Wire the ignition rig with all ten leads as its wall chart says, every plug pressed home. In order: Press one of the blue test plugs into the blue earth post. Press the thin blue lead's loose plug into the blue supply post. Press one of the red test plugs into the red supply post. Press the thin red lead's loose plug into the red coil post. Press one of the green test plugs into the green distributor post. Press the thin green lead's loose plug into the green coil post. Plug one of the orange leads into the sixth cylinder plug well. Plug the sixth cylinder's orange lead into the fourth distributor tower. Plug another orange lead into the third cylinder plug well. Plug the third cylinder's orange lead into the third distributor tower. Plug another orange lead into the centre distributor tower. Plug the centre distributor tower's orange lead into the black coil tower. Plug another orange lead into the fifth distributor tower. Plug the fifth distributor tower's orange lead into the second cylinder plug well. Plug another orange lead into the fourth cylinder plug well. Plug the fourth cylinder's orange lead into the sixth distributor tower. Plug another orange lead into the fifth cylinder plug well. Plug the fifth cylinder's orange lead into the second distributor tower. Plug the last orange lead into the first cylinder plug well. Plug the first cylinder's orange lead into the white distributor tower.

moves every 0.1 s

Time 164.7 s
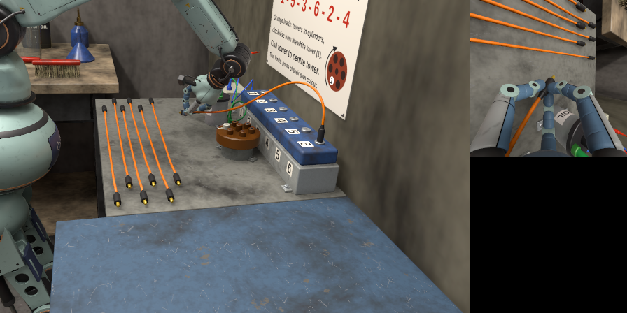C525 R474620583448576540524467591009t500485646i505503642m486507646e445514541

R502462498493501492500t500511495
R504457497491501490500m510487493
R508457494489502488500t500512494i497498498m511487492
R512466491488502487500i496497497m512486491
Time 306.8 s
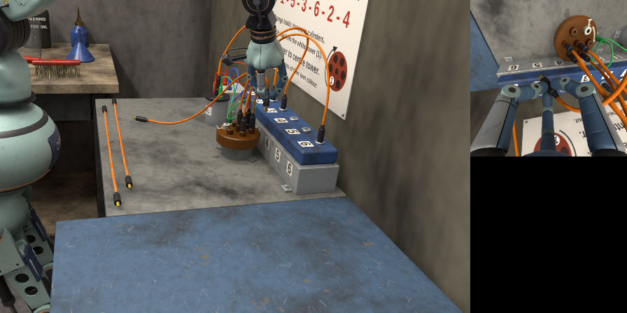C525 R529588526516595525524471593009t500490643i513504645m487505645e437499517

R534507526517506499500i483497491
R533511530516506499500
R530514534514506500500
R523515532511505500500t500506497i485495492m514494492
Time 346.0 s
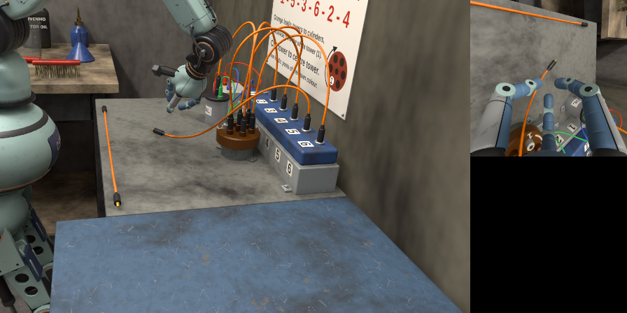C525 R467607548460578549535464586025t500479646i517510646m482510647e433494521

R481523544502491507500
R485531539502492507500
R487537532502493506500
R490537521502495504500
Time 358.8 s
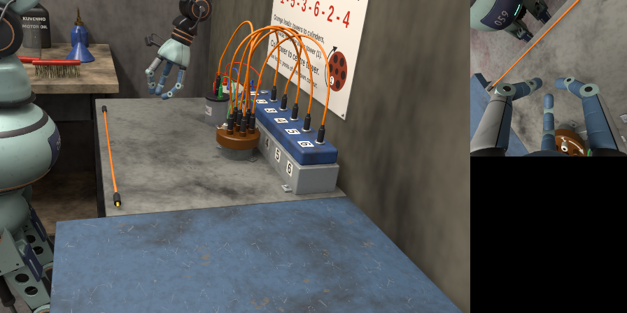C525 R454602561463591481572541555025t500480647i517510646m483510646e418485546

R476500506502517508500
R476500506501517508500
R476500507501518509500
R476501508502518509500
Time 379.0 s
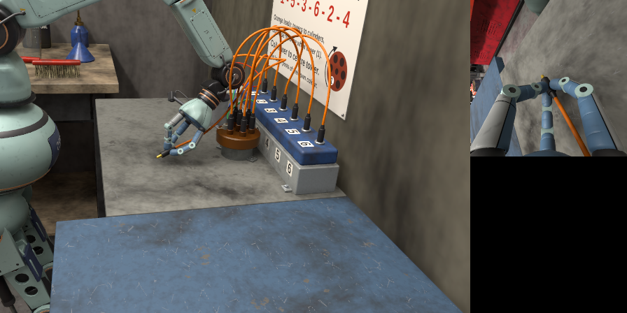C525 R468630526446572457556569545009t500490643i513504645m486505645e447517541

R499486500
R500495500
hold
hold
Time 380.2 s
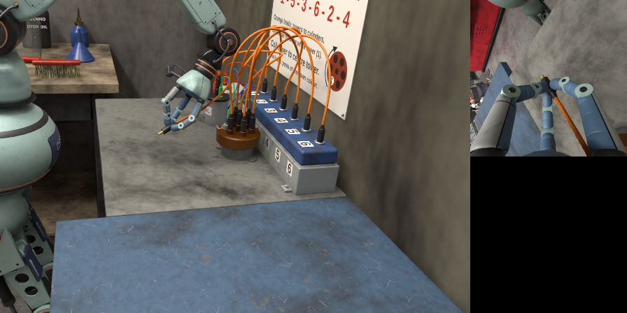C525 R469610527456583465573556540009t500490643i513504645m486505645e436500537

R503463505504509485500i484497492
R504470507503509485500
R508477511503510485500
R509484513504510485500
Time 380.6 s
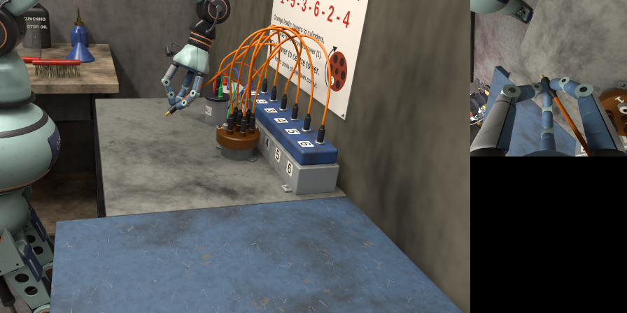C525 R472598531472593475588535531009t500491643i513504645m486505645e423486534

R510490515504510485500
R511493515504510485500
R512495516504510484500
R512497517504509484500
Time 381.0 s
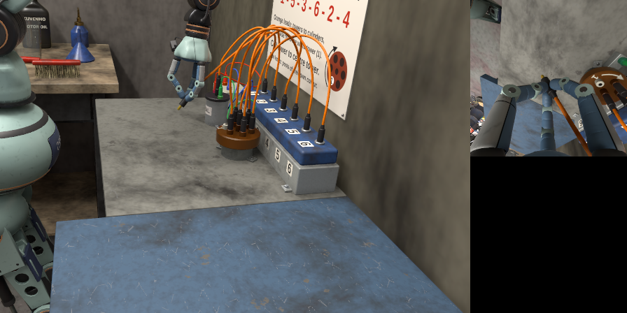C525 R477596537489598482597515519009t500491643i513504645m486505645e416481534

R512499518504509484500
R512500518504510484500m516497492
R512501518504510484500
R512501518504510484500
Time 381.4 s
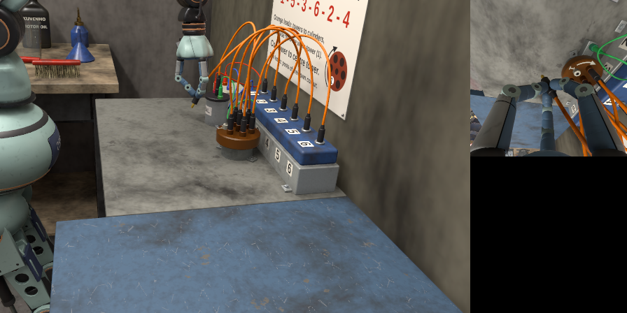C525 R483596546513598488599487503009t500491643i513504645m486505645e411478535

R513503517504509484500
R515506515503509484500
R522510510503510484500
R527514504504510485500
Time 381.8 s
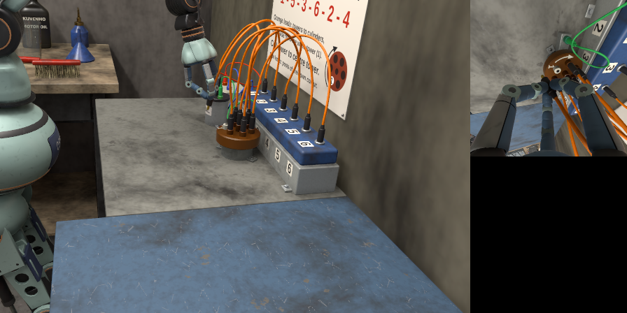C525 R492599552534593489593464487009t500491643i513504645m486505645e411479538

R528514499504508487500
R525512497503506490500i483498492
R518509497501504493500
R511505497501502495500
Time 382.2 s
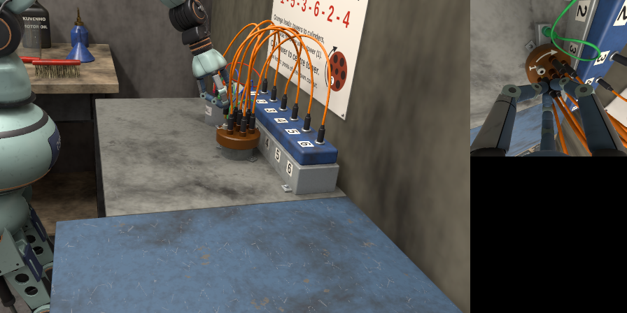C525 R502604551545588489586453479009t500491643i512504645m486505645e417483539

R505502498
hold
Rm517497492
Ri483497491
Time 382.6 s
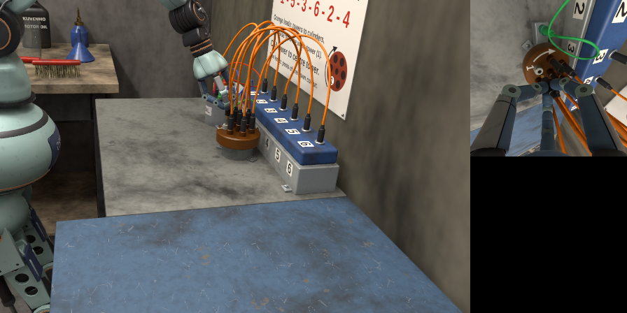C525 R503604551547588489585452478009t500491643i512504645m486505645e418484539

hold
hold
hold
R499503500498500498500
R498506501498500497500
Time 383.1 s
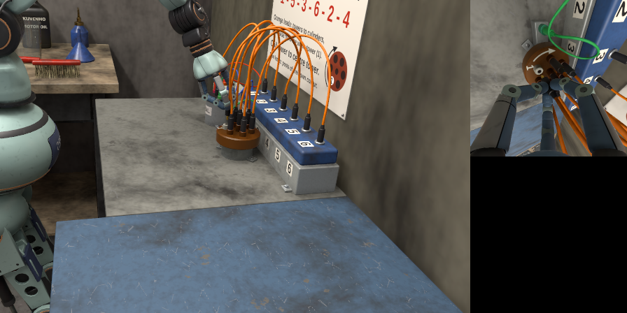C525 R502605551547587488585451479009t500491643i512504645m486506645e418484539

R498506502499500498500t500503498
R499506501
R500506499
R501505499t500503499
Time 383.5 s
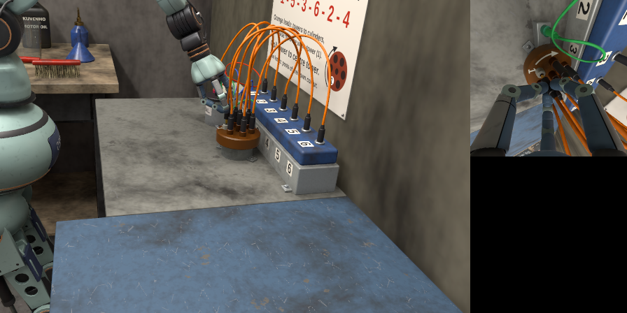C525 R502608551549586487584449479009t500491643i512504645m486506645e420485540

R501504499
R500504500m517497491
hold
hold
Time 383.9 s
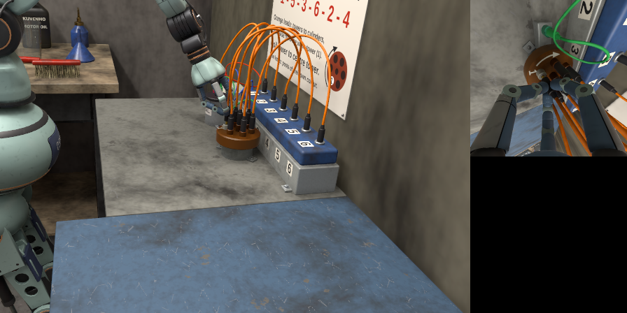C525 R502609551549586487584449480009t500491643i512505645m486506645e420486541

hold
R500494500
R500488500
R500489500t500502499
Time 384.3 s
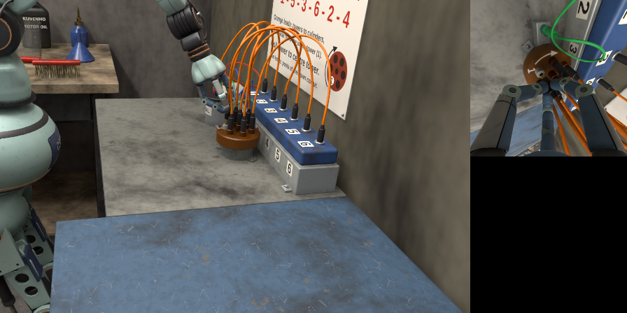C525 R502606551549586487584449480009t500491643i512505645m486506645e419484540

hold
hold
hold
hold
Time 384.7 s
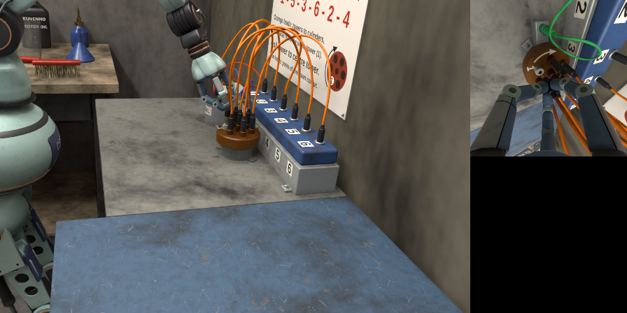C525 R502605551549586487584449480009t500491643i512505645m486506645e418484540

R500501501501505501500i482497491
R500502502501509502500
R500504503501506501500
R499505502
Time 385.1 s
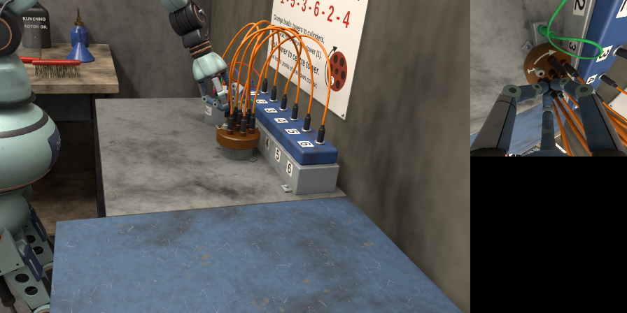C525 R502606551546587484583451472009t500491643i512505645m486506645e419485541

R500505499
R501505498
R501505499
R500504500
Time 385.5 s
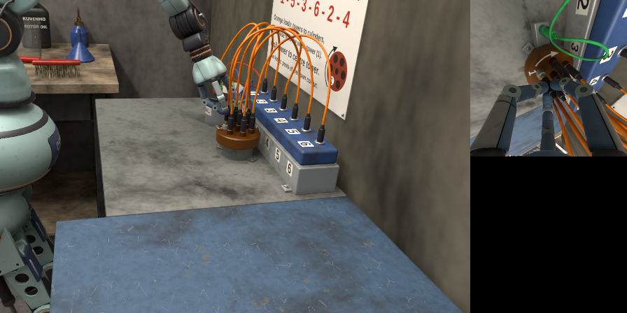C525 R502608551547587485583451472009t500491643i512505645m486506645e421486541

R500502501m517497492
Ri483497491
Rm517498492
hold
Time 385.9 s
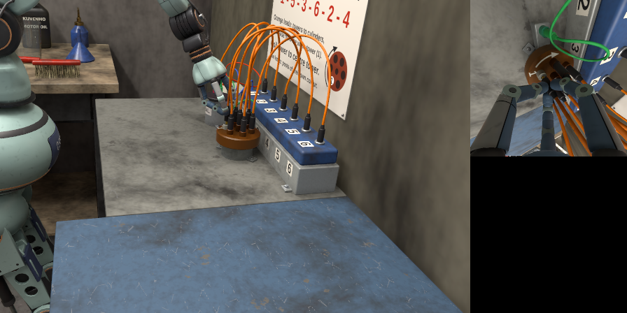C525 R502609551547587485582451472009t500491643i512505645m486506645e421486542

R500502500t500504497i479495488m520495489
R500504500t500509495i474492483m526492484
R500507500t500509494i473492482m526491483
R500509500t500508495
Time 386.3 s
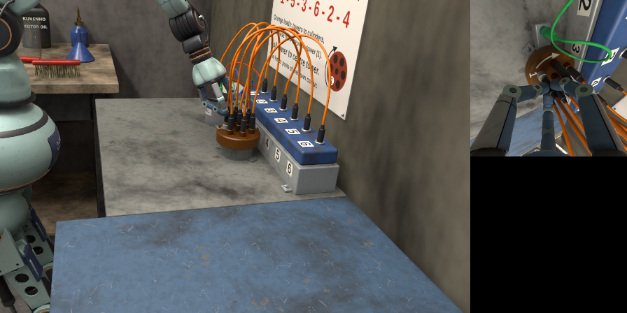C525 R502610551547587485582451472007t500493642i512504645m487506645e422487542

R500509500m527491483
R500510500t500507496m525491484
R500512500t500506497
R500510500
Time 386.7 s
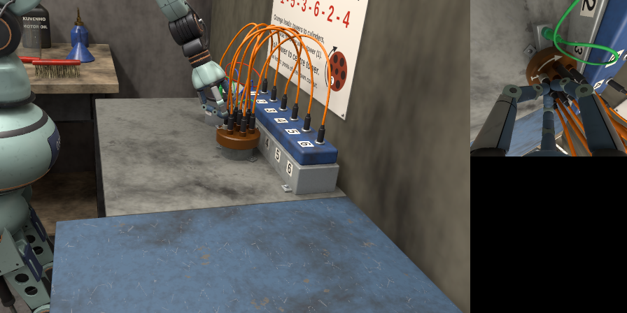C525 R502612551547587485582450472007t500494641i512505644m487507645e423488542

Rt500508495i477488485m524487485
hold
hold
R501505500t500504498i488494494m513493494
R501502500t500499500i499500500m501500500
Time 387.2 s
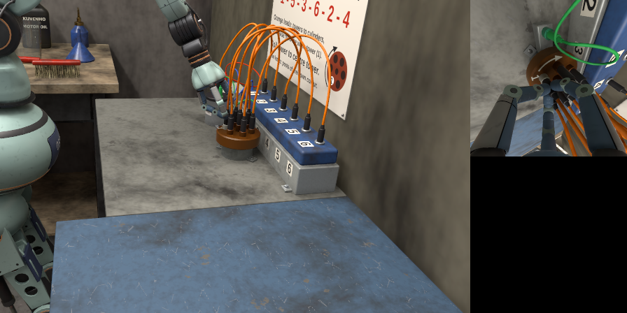C525 R502612551547587485582450472007t500495641i512505644m486507645e423488542

Rt500498500i502501500m498501500
Rt500496500i503502500m497502500
Rt500490502i505504500m495503500
Rt500487504i507505501m494504501
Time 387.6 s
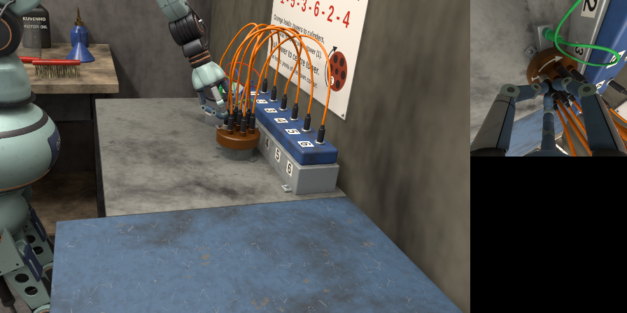C525 R502613551547587485582451472015t500489642i515507645m483509645e423488542

Rt500489504
Rt500493503i506504502m499501501
Rt500496502i506505503
Ri506505503
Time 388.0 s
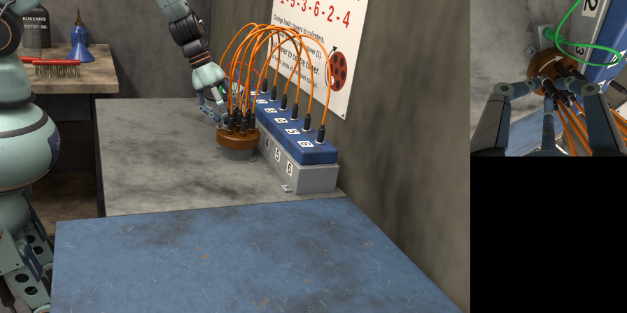C525 R502613551547587485583451472028t500478646i517509645m479512646e423488542

Ri507505503
Ri507506503
R500499501t500493500i513509502m495503500
R496496502500501500500t500485500i522515501m487507500
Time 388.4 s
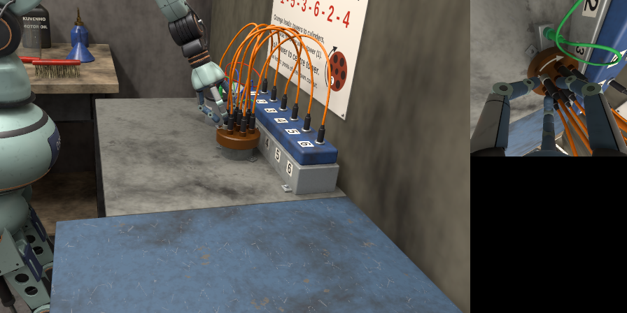C525 R501612551547587485583451472031t500476646i520511646m479512646e423488542

R490492504i524516500
R482486507i521514500
R474480508i516511500
R468471508i499499500
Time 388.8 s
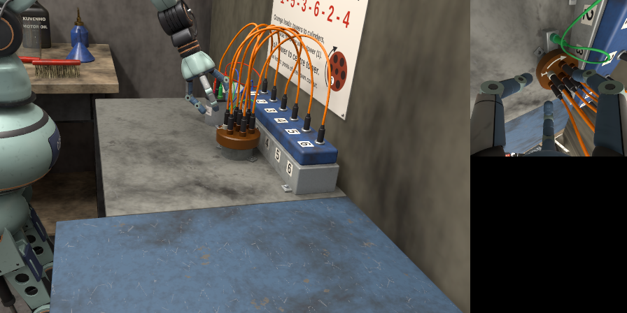C525 R494607554547587484582451471068t500462646i543526646m467518646e415482542

R465464507i491494500
R465460503i489492500
R465463499
R460477497
